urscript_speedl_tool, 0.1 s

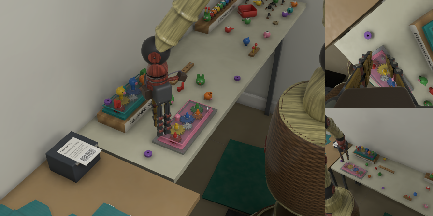R -27 851 985, 2 100 1, -44 0 90, 38. Base. Camera 931, -1 62 78, 100 2 0

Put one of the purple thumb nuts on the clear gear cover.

speedl(in_tool([0.144, -0.043, 0.046, -0.02, 0.00, -1.40]), a=5)
rq_move(182)
set_base([0.000, 0.000, 0.00])
